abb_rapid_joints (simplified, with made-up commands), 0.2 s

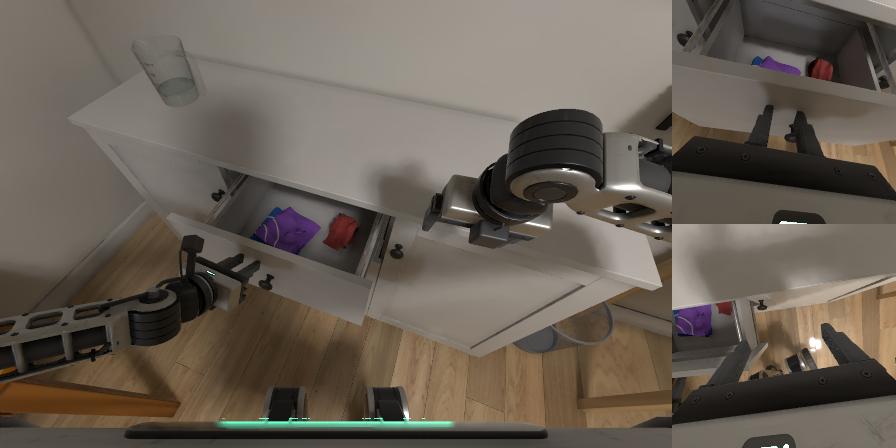R joints 56 54 -65 138 56 -103 90, 353 -197 897, 30 -9 -95, -28 -96 0, 99. L joints 22 62 -77 118 -22 -37 82, 383 187 732, 72 -32 -61, -40 -92 0, 30. Torso joints 387. Base. Head 0 54. Camera 113 0 1250, 58 0 -81, 0 -100 0
T_ROB_R: MoveAbsJ [55.6,53.7,-64.5,137.5,55.8,-102.7,89.7], v10, fine, tool0;
T_ROB_R: g_MoveTo 98.8;
T_ROB_L: MoveAbsJ [22.0,62.2,-76.7,118.0,-22.0,-36.7,81.8], v10, fine, tool0;
T_ROB_L: g_MoveTo 30.2;
Set_torso [387.1];
Set_base [0.0,0.0,0.0];
Set_head [0.0,54.3];

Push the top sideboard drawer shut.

T_ROB_R: MoveAbsJ [55.5,53.7,-64.6,137.4,55.7,-102.6,89.6], v10, fine, tool0;
T_ROB_L: MoveAbsJ [26.0,59.3,-78.3,115.4,-18.6,-37.2,80.2], v150, fine, tool0;
T_ROB_L: g_MoveTo 30.1;
